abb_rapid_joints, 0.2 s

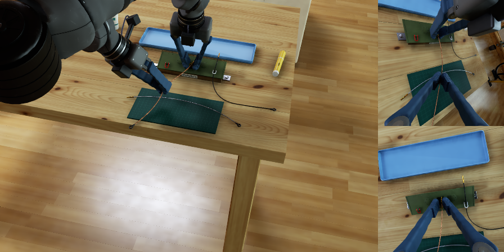R joints -67 146 15 78 135 -28 29, 648 -435 838, 30 -3 -95, -10 -100 0, 9. L joints 70 -20 -97 57 69 -47 -106, 512 -380 846, 30 -60 -74, -52 -75 41, 0. Camera -504 -520 1582, 76 5 -64, 11 -99 5
T_ROB_R: MoveAbsJ [-66.7,146.0,14.6,78.4,135.3,-28.4,28.9], vmax, fine, tool0;
T_ROB_R: g_MoveTo 9.0;
T_ROB_L: MoveAbsJ [69.8,-20.1,-97.1,57.3,69.0,-46.7,-105.5], vmax, fine, tool0;
T_ROB_L: g_MoveTo 0.0;

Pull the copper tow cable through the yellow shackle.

T_ROB_R: MoveAbsJ [-66.5,146.0,14.6,78.3,135.3,-28.5,28.9], vmax, fine, tool0;
T_ROB_R: g_MoveTo 8.8;
T_ROB_L: MoveAbsJ [67.3,-19.4,-97.0,55.4,63.2,-39.7,-105.6], vmax, fine, tool0;
